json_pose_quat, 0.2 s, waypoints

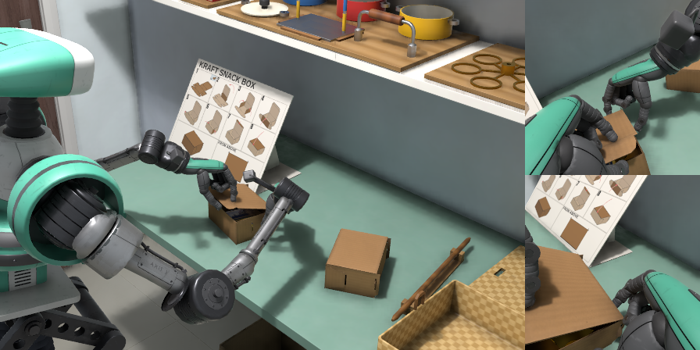R 591 -61 56, -12 42 -90, 78 60 18, 35, tips 15 12 124, 15 81 125, 6 43 74, -10 41 66, -21 39 60. L 488 -24 113, 19 -39 -90, -97 6 -23, 14, tips 15 -26 124, 15 -67 125, 7 -43 74, -10 -40 66, -21 -39 59. Base. Camera -252 -1244 984, 50 71 -49, 82 -57 0
{"right": {"position": [0.591, -0.061, 0.056], "rotation": [0.149, -0.416, -0.881, -0.170], "gripper": 0.035, "thumb": [0.015, 0.012, 0.124], "index": [0.015, 0.081, 0.125], "middle": [0.006, 0.043, 0.074], "ring": [-0.010, 0.041, 0.066], "little": [-0.021, 0.039, 0.060]}, "left": {"position": [0.488, -0.024, 0.113], "rotation": [0.061, 0.654, -0.724, 0.211], "gripper": 0.014, "thumb": [0.015, -0.026, 0.124], "index": [0.015, -0.067, 0.125], "middle": [0.007, -0.043, 0.074], "ring": [-0.010, -0.040, 0.066], "little": [-0.021, -0.039, 0.059]}, "base": [0.000, 0.000, 0.000]}

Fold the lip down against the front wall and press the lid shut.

{"right": {"position": [0.590, -0.061, 0.056], "rotation": [0.149, -0.417, -0.880, -0.171], "index": [0.015, 0.082, 0.125], "little": [-0.022, 0.039, 0.059]}, "left": {"position": [0.492, -0.025, 0.109], "rotation": [0.023, 0.637, -0.728, 0.251], "gripper": 0.013, "middle": [0.006, -0.043, 0.074], "little": [-0.021, -0.039, 0.060]}}
